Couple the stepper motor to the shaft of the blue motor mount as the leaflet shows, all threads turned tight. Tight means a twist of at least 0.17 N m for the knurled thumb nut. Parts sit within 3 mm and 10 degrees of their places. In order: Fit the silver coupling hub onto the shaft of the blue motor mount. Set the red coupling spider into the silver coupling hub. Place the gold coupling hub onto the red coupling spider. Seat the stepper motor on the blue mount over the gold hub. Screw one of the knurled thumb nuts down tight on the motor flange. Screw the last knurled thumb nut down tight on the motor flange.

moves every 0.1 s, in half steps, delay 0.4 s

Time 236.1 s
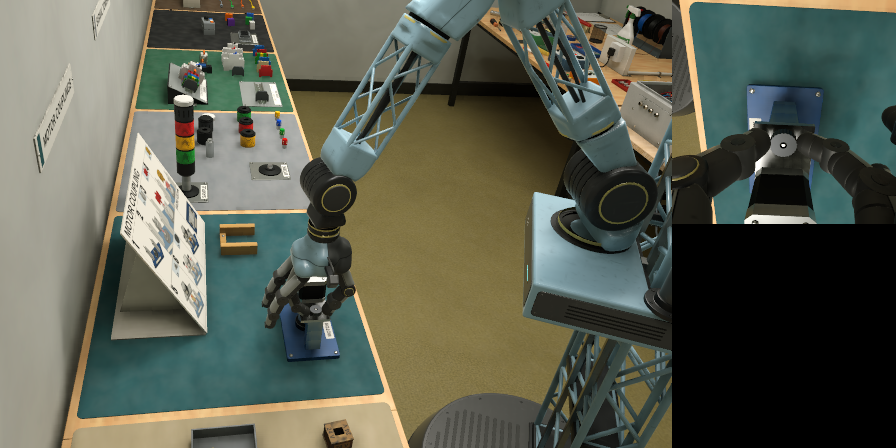C534 R512702486501600500402501483023t500475675i530594676m500522677r470594676e570537507

R546500503t500499500i500516491r500516490
R528498520i500518488m500501501r500516489
R496498526i500512491r500513490
R481500534500500500500i500509493
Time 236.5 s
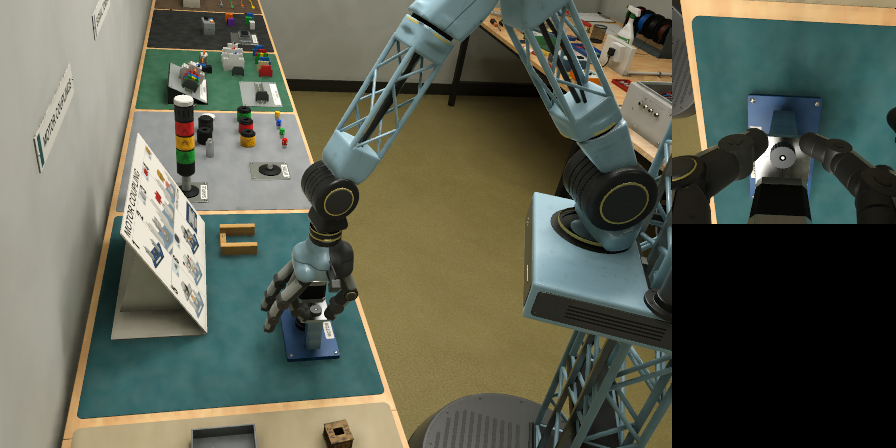C534 R513702481501600500402501483028t500473675i530599674m500524677r470599674e571536504

R487500548r500505496
R505500556
R511502544m500489497
R464502515m500486496
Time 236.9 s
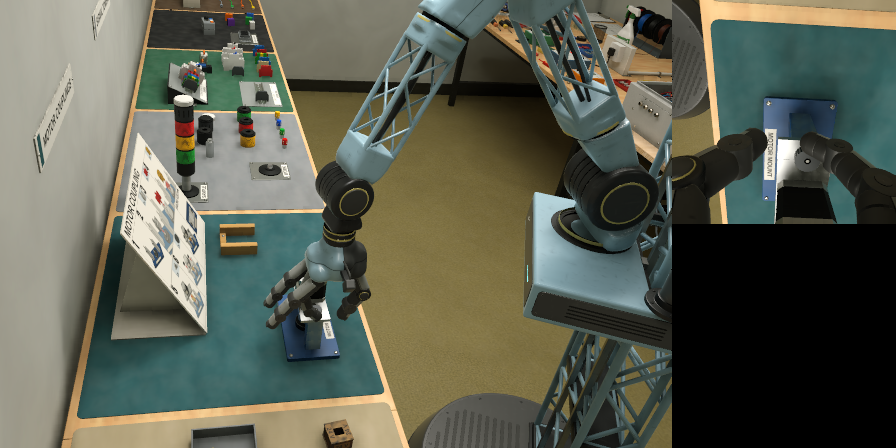C534 R518702482500600500402500482029t500473675i530617663m500525678r470616664e573534505

R414502489m500486496
R430504475m500494499r500501499
R486502472i500501499m500501501
R513498462t500503500r500501499
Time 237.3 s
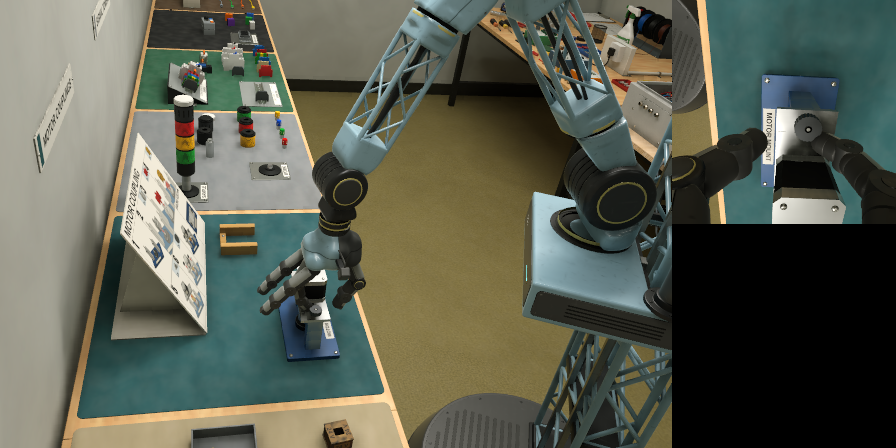C534 R516702490500600500402500482040t500473675i530623658m500536680r470622659e573534510

R509500450t500505500m500503501
R491502448t500508499
R489500460t500512498
R536498489t500514497
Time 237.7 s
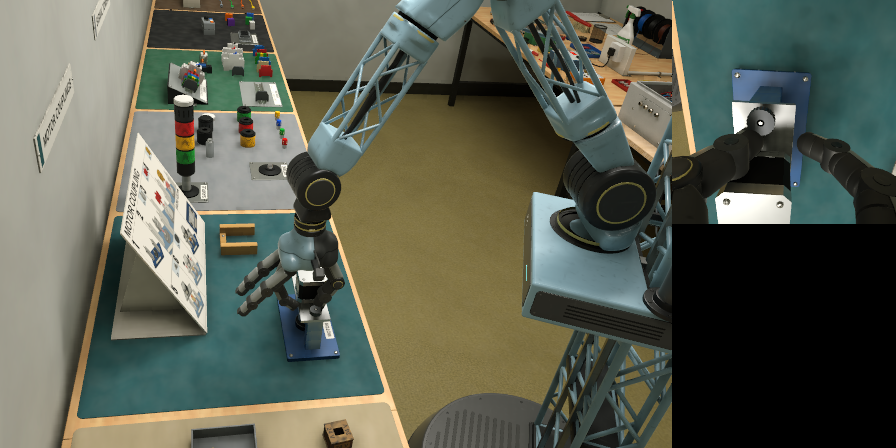C534 R506702489501600500402501482031t500468676i530623658m500523677r470623658e568538509

R586496513t500512497
R570494525t500505498
R514498528t500498500r500501500
R483504534t500496501i500501500
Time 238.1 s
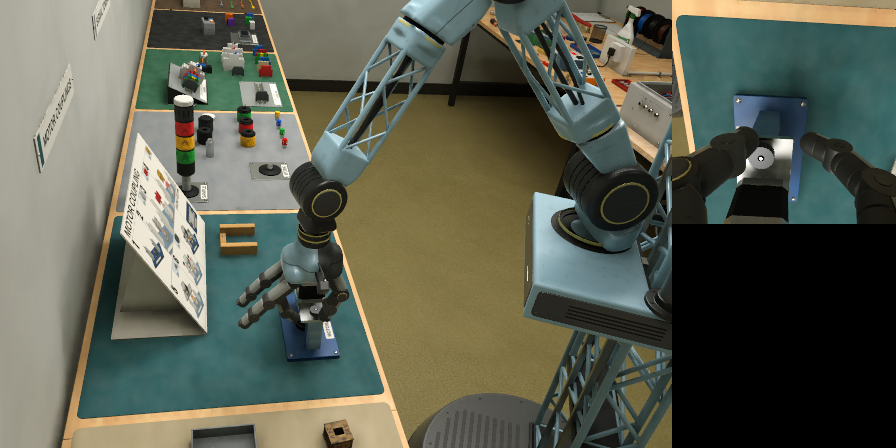C534 R507702480500600500402501482035t500467677i530624657m500525678r470624657e568539503

R489502548
R509500552m500494499
R509502542m500487497
R462502513m500484496
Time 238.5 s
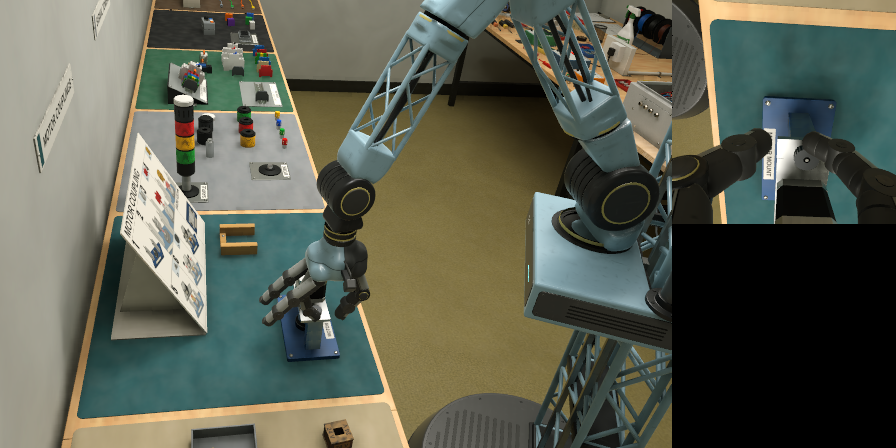C534 R518702482499600500402499482028t500476675i530624657m500527678r470624657e574534504

R414502489t500499500m500485496
R430504475m500494499
R486502472m500502501
R515498462m500504502
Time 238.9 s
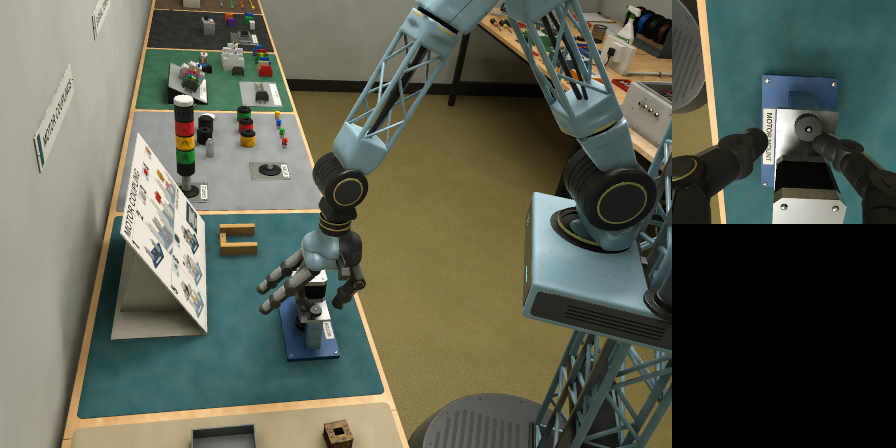C534 R516702491500600500402500482038t500473676i530625657m500534680r470625657e573534509

R509500450t500505499m500504501
R489502448t500508499
R487500460t500512498
R536498489t500514497
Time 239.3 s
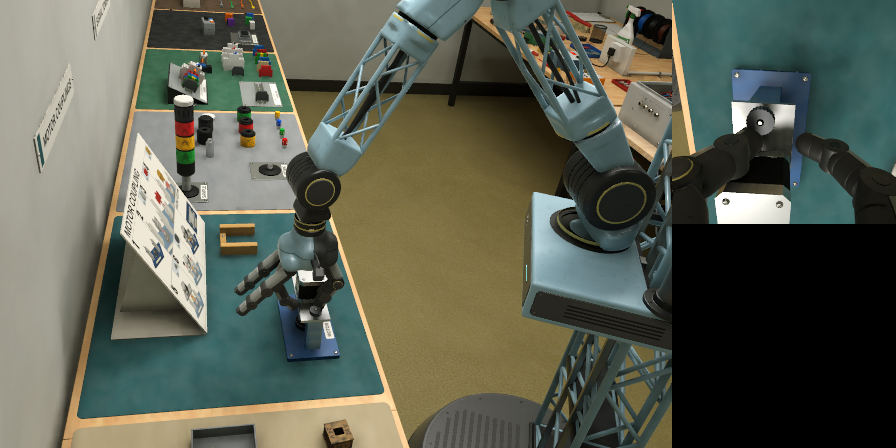C534 R506702489501600500402501482030t500468677i530625657m500521677r470625657e568538508

R586496513t500512497
R572496525t500505499
R516498528t500498500
R483504534t500496501m500499500
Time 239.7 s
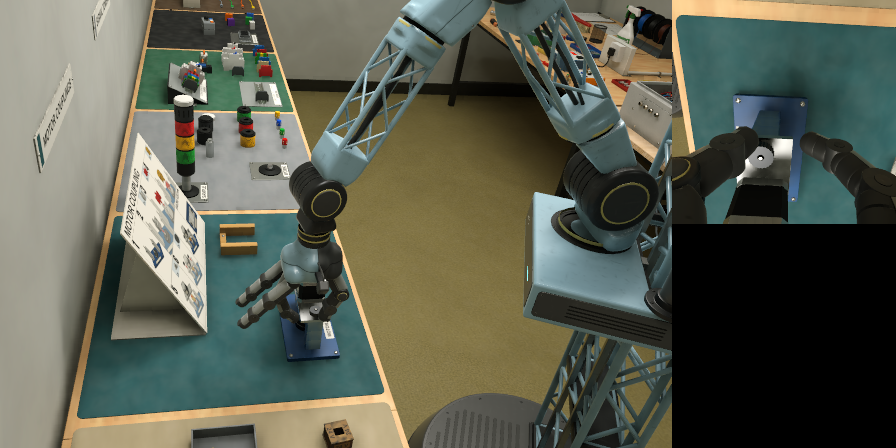C534 R507702480501600500402501482036t500466677i530625657m500525678r470625657e568539503

R487502548
R509500552m500494499
R511502542m500488498
R462502513m500485497
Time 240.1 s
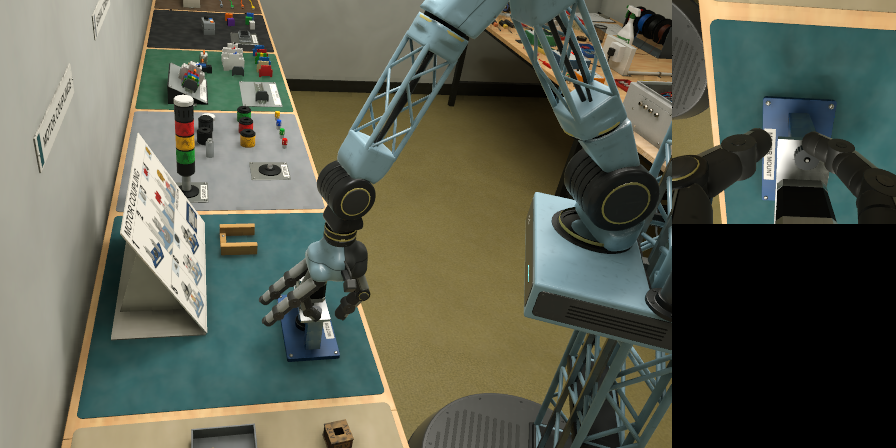C534 R518702482499600500402499482027t500476675i530625657m500527678r470625657e574534504

R412502490m500485496
R430504475m500494498
R486502472m500501500
R515498462m500504501
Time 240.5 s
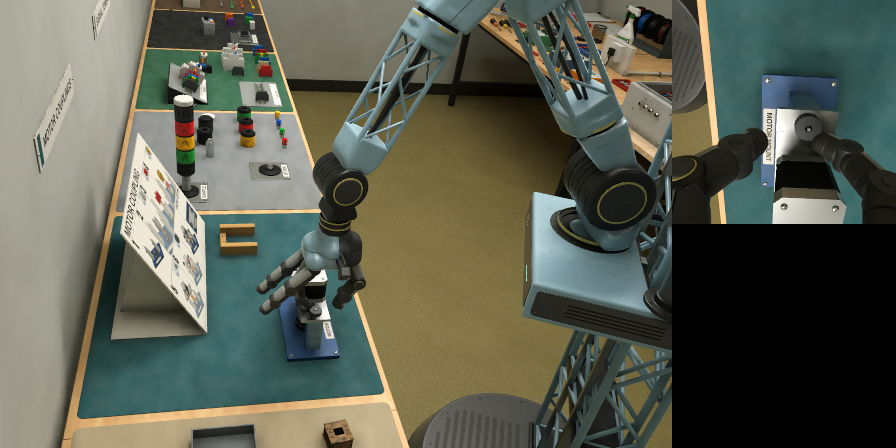C534 R517702491500600500402500482038t500473676i530625657m500534680r470625657e574534509

R509502450t500504499
R491504448t500507499
R489502460t500512498
R536498487t500513497
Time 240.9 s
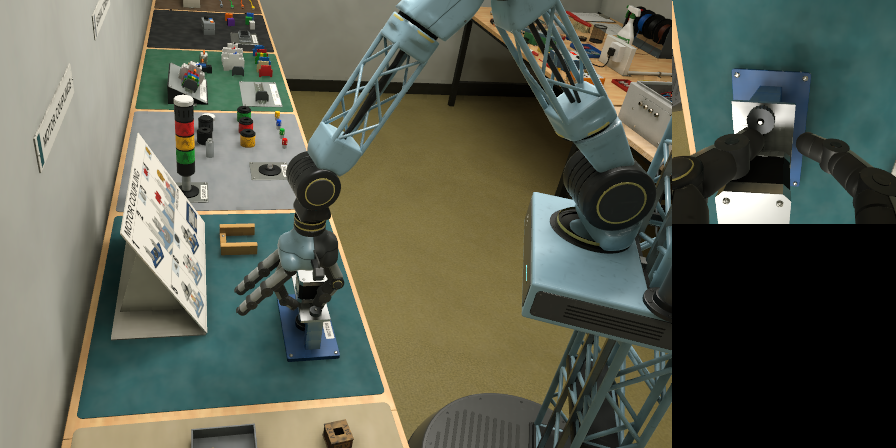C534 R506702490501600500402501482030t500469676i530625657m500522677r470625657e568538508

R586498513t500512497
R570496525t500505499
R514498528t500499501
R483502534t500496501m500499500
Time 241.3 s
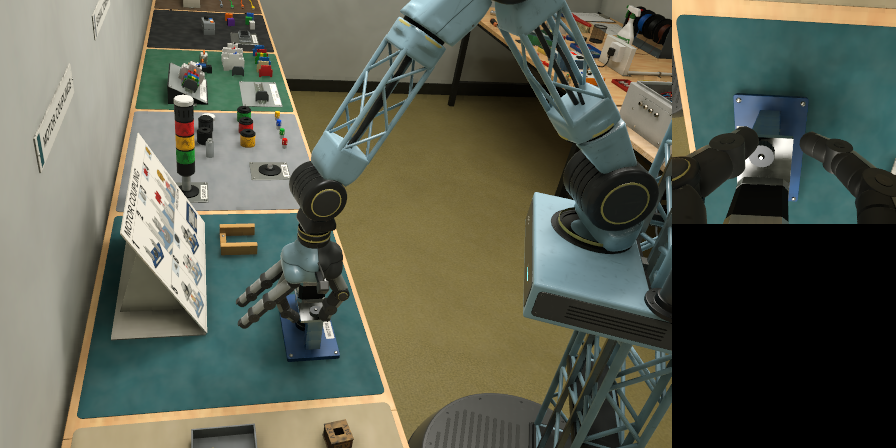C534 R507702481501600500402501482037t500464677i530625657m500525678r470625657e568539503

R489502548
R509500552m500494499
R509502542m500488498
R462504513m500485497
